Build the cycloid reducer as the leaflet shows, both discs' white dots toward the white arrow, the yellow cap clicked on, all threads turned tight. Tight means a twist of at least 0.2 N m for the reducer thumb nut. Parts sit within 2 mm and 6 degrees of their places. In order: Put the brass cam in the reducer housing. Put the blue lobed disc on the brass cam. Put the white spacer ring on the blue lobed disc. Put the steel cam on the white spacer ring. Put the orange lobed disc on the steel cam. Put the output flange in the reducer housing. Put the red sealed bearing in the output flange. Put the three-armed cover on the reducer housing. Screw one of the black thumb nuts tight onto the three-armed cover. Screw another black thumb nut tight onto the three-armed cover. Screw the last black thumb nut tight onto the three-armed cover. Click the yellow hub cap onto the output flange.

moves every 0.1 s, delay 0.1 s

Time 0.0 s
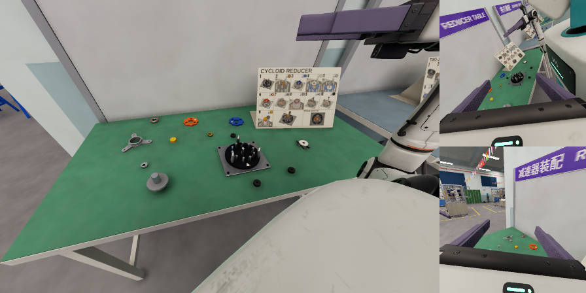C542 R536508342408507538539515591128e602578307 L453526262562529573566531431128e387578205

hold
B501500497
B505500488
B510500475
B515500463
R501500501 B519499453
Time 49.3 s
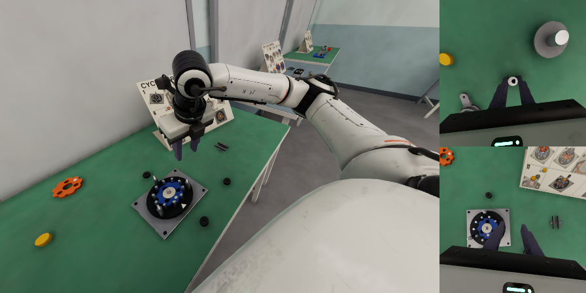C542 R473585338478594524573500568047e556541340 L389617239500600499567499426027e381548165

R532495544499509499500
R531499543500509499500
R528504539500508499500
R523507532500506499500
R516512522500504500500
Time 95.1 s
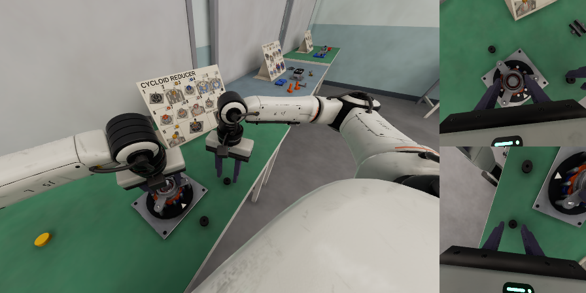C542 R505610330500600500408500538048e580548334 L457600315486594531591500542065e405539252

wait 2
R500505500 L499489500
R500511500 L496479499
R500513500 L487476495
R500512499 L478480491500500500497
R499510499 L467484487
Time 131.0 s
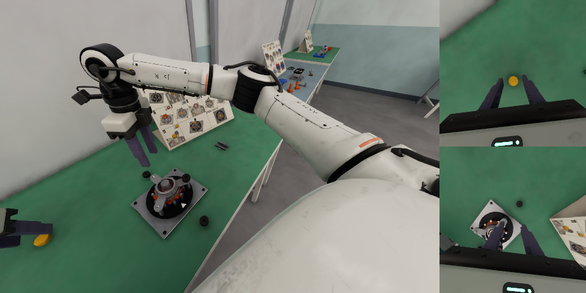C542 R442588332501600499499501600048e516534332 L377609284484594530589501545053e376545189

R484512506501467501500
R485513505501467501500
R487514504500467501500
R488516505500467501500
R489517504500467500500
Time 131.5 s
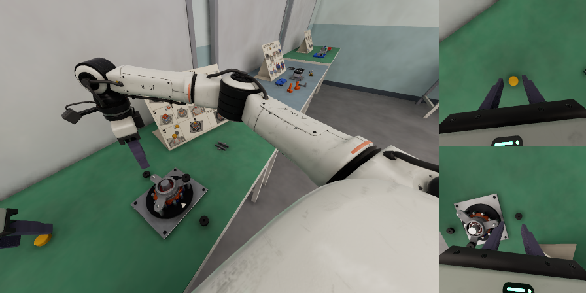C542 R434595335500600500440500580048e508536328 L377609284484594530589500545053e376545189

R491518503500467500500
R493520502500467501500
R494521502500470501500
R496517502501480501500
R498512501501490500500
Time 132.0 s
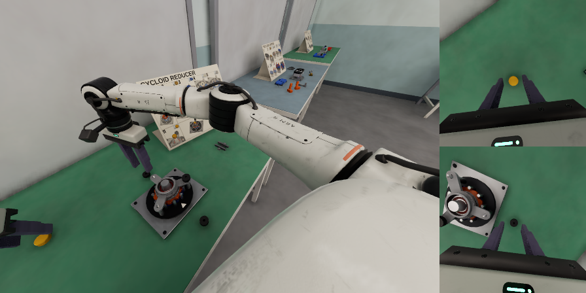C542 R429606336500600499405500531048e503541324 L377609284484594530589500545053e376545189

R500508500
R500504500
hold
R500501500
hold
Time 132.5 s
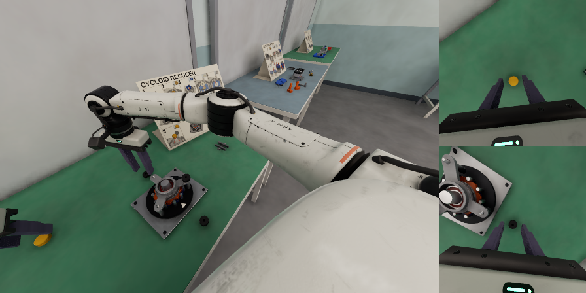C542 R429609337500600500403500522048e503543324 L377609284484594531589500545053e376545189

R500500500
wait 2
R500505500
R500511500500500501500
R500513500
R500512500
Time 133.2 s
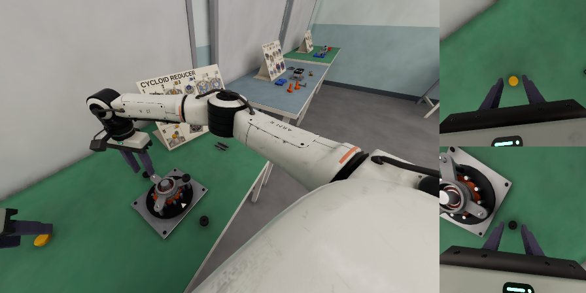C542 R429612337500600500403500522048e503544324 L377609284484594531589500545053e376545189

R500510500
R500507500
R500504500
hold
hold
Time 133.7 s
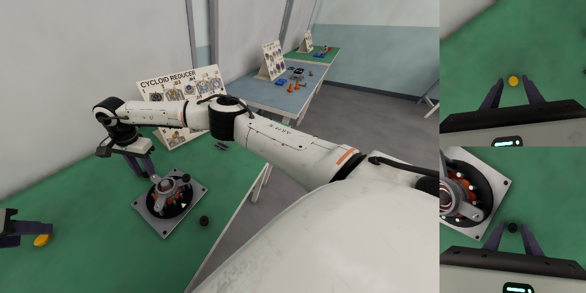C542 R429616337499600500403499522048e503546324 L377609284484594531589500545053e376545189

R500500500500500500467
hold
hold
hold
hold
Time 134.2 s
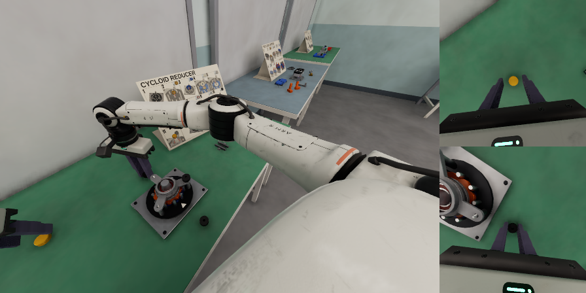C542 R429617337499600500403499522026e503546324 L377609284484594531589500545053e376545189

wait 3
R500489500500499500500
R501478500500497500500
R504468497500494500500
R508462493499491500500
R514460488499489500500
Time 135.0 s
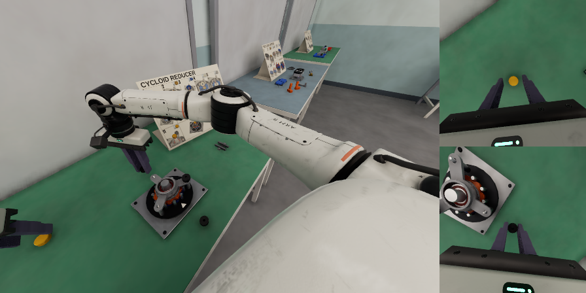C542 R430606336499600500401499516026e505542325 L377609284484594531589500545053e376545189

R520463484500488499500
R525473481500489499500
R525483480499490499500
R522495483499493499500
R516504487499495499500
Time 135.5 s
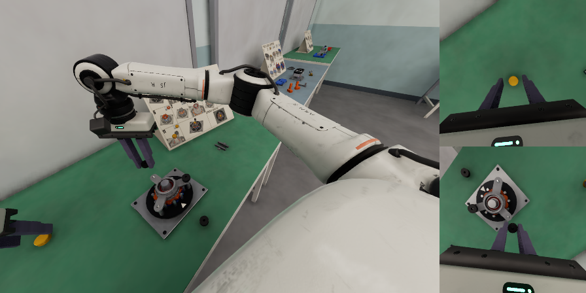C542 R441591327499600500400499496026e515535332 L377609284484594531589500545053e376545189

R509510492
R503511497
R500509499500500500500
R499505500
hold
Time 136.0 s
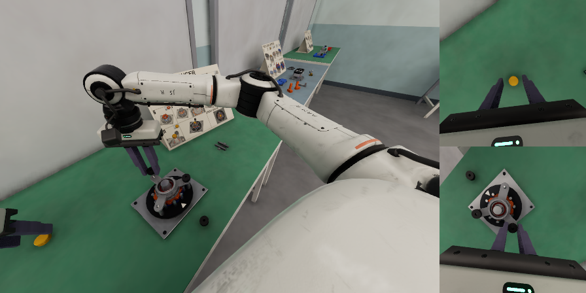C542 R445595324500600500400500492026e519537333 L377609284484594530589500545053e376545189

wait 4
R500501500
R500504499
R501506499
R500506500
R500505500
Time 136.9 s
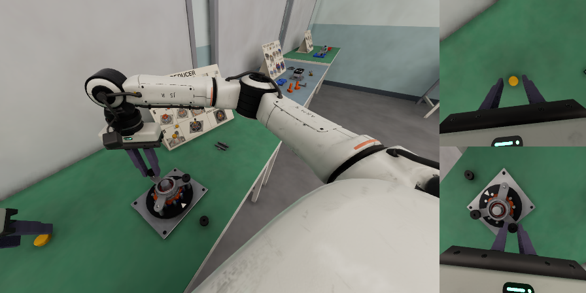C542 R445597323500600500400500492026e519538334 L377609284484594531589500545053e376545189

R500505500
R500505500
hold
R500501500
hold
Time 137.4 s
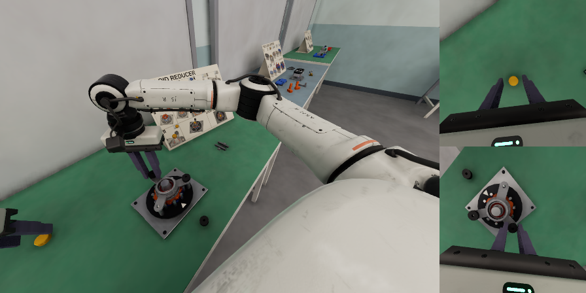C542 R445599323499600500400499492026e519539334 L377609284484594531589500545053e376545189

hold
R500501500500524500500
R500501500500548500500
R500501500500556500500
R500501500499556500500
R501501500499557499500
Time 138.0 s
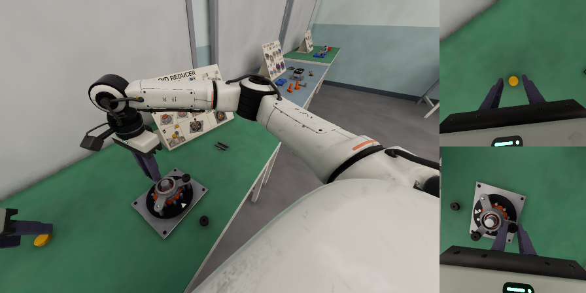C542 R445599324499600500417499556026e519539334 L377609284484594531589500545053e376545189

R501501500500557499500
R501501500499557499500
R501501500499557499500
R501501499499557499500
R501501499499557499500
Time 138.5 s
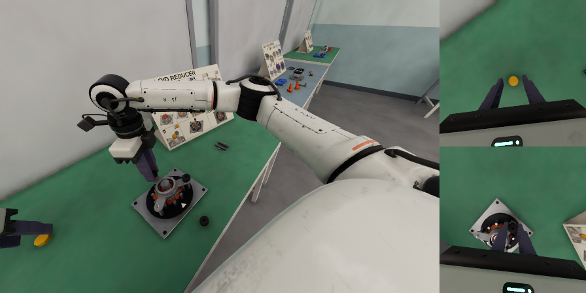C542 R445599324499600500511500599026e519539334 L377609284484594531589500545053e376545189

R501501499499557499500
R501501499499557499500
R501501499499556500500
R501501498499556500500
R501501498498557500500
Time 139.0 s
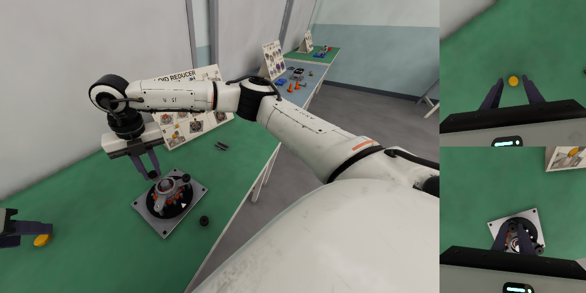C542 R445599324499600501593500538026e519540334 L377609284484594531589500545053e376545189

R500501498498557500500
R500501498499557500500
R500501498499557500500
R500501498499557500500
R500501498499553500510
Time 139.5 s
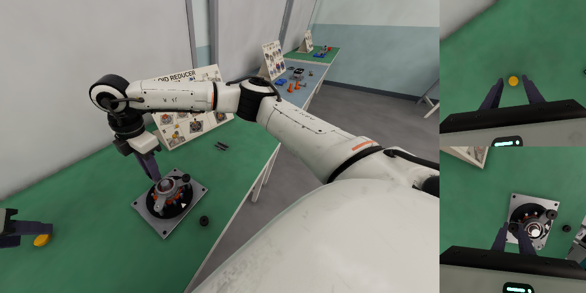C542 R445599324499600500577501436026e519540334 L377609284484594530589500545053e376545189

R500501499499533500507
hold
hold
R499500499
hold
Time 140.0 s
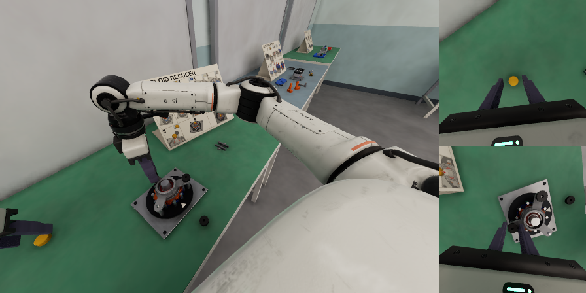C542 R445600324499600500546500411033e519540334 L377609284484594530589500545053e376545189

R499499500500496500500
R500500500500476500500
R500500500500454500500
R500500500500443500500
R500500500500442501500
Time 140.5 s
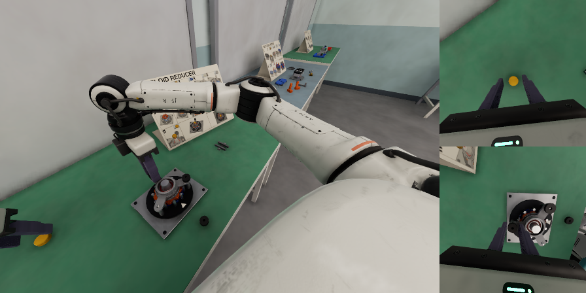C542 R445599324500600500581500441033e519540333 L377609284484594531589500545053e376545189

R500500500500442501500
R500500500500442501500
R500500500501442500500
R500500500501442500500
R500500500500441501500
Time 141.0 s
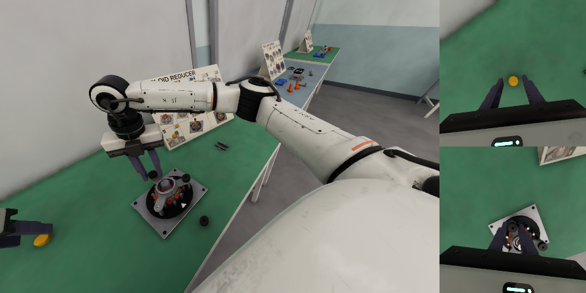C542 R445600323500600500589500546033e519540334 L377609284484594531589500545053e376545189

R500500500500442501500
R500500500500442500500
R500500500500442500500
R500500500500442501500
R500500500500442501500
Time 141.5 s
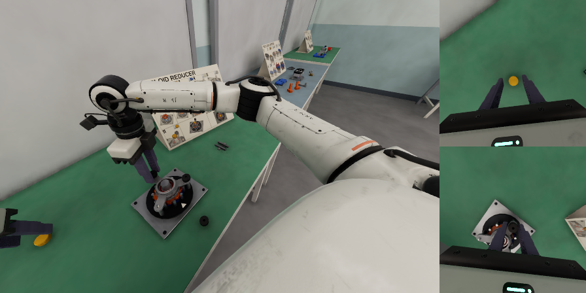C542 R445600323500600500499500600033e519540334 L377609284484594531589500545053e376545189

R500500501500442500500
R500500500500442500500
R500500500500442500500
R500500500500442501500
R500500500500442501500
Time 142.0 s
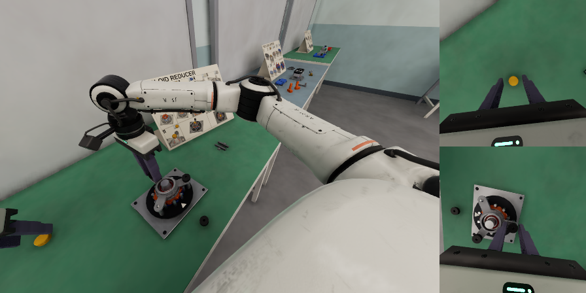C542 R445600324500600500410500544033e519540334 L377609284484594531589500545053e376545189

R500500500500442500500
R500500500501442500500
R500500500501441500500
R500500500500441500500
R500500500500442500500
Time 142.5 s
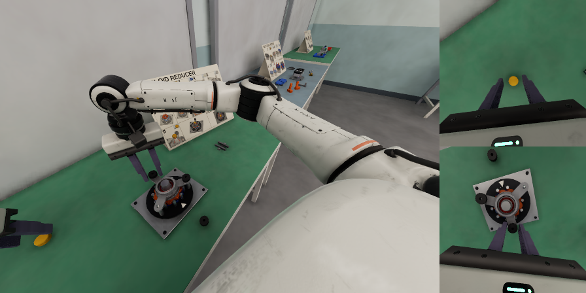C542 R445600324500600500421500439033e519540334 L377609284484594531589500545053e376545189

R500500500500442501500
R500500500500446501480
R500500500500467500500
R500500500500488500500
hold
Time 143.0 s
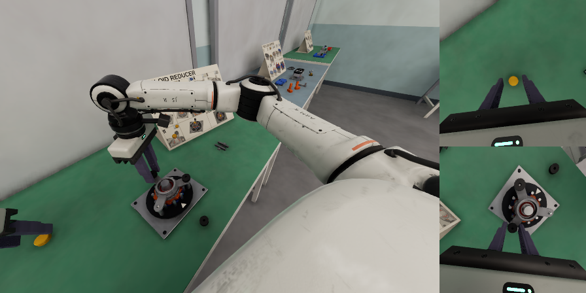C542 R445600324499600499493499400033e520540334 L377609284484594531589500545053e376545189

hold
hold
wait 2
R500500499500525500500
R500500499500550499500
R500500499500558499500
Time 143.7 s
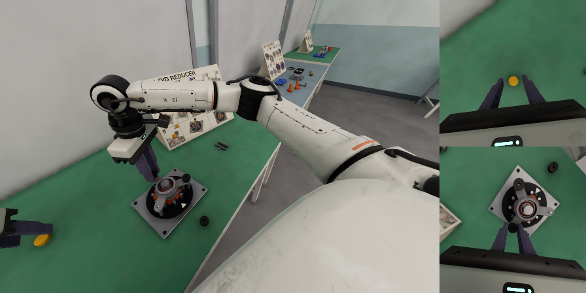C542 R445600324499600500479500402026e520540334 L377609284484594530589500545053e376545189

R500500499500558500500
R500500500500558500500
R500500500499558499500
R500499500499558499500
R500499500500558500500
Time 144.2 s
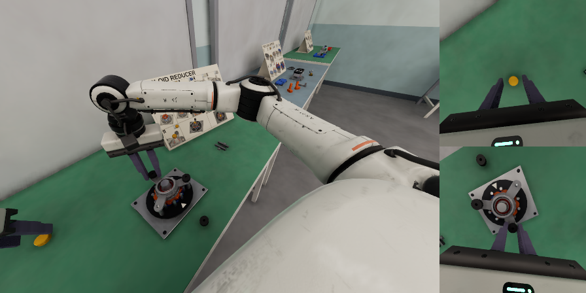C542 R445600324499600500403499475026e519540334 L377609284484594531589500545053e376545189

R500499500500558500500
R500499500500559499500
R500499500500559499500
R500499500499558500500
R501499499499558500500
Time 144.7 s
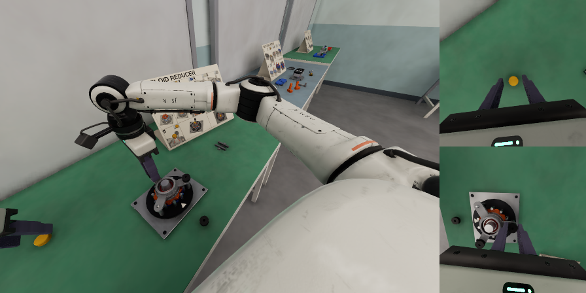C542 R445600324499600500434499575026e519540334 L377609284484594530589500545053e376545189

R501499499499558499500
R501499499499558499500
R501499499499559499500
R501499499499559499500
R501499499499558500500
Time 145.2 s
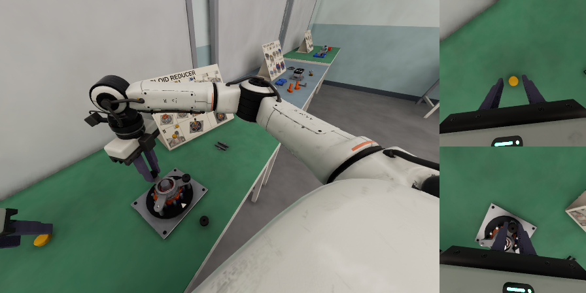C542 R445600324499600500538500593026e519540333 L377609284484594530589500545053e376545189

R501499499499558500500
R500499499499558500500
R500499499499558500500
R500499499499558500500
R500499499499558500500
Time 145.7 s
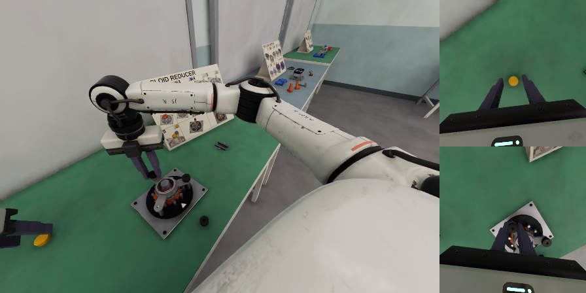C542 R445600324500600500600500508026e519541333 L377609284484594530589500545053e376545189

R500499499499559500500
R500499499499559500500
R500499499499554500510
R500499499499533500507
R500499499499512500500
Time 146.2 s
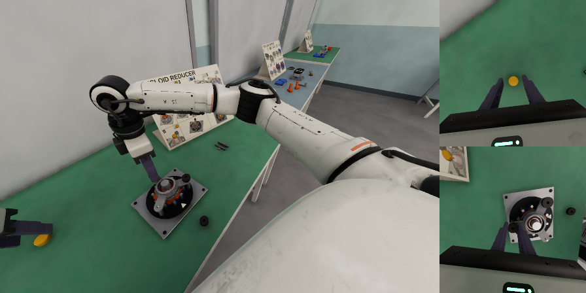C542 R445600324499600500554500416026e519541333 L377609283484594530589500545053e376545189

hold
hold
hold
R500500500500496500500
R500500500500475500500
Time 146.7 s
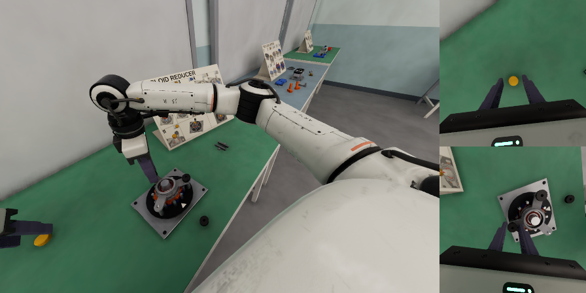C542 R445599323499600499545500411033e519542333 L377609284484594531589500545053e376545189

R500500500501453500500
R500500500501444500500
R500500500500442501500
R500500500500442501500
R500500500500442500500
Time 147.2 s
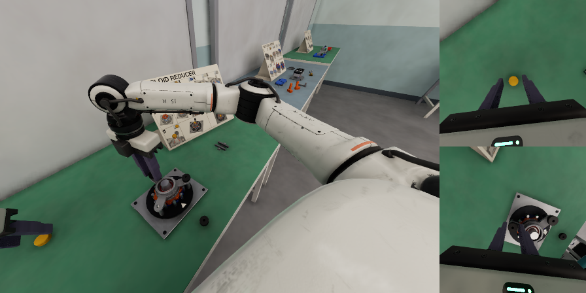C542 R445599323499600500595500470033e519541334 L377609284484594531589500545053e376545189

R500500500500442500500
R500500500500442501500
R500500500500442501500
R500500500500442500500
R500500500500442500500
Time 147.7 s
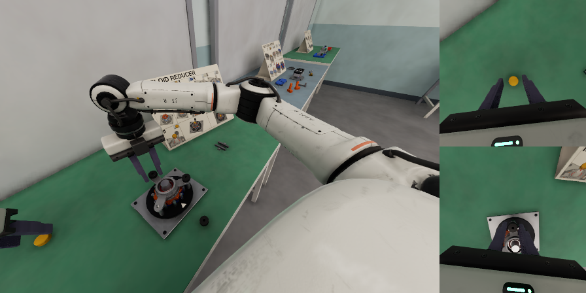C542 R445599323499600499570501572033e519541334 L377609284484594531589500545053e376545189

R500500500500442501500
R500500500500442501500
R500500500501442501500
R500500500500441501500
R500500501500442500500
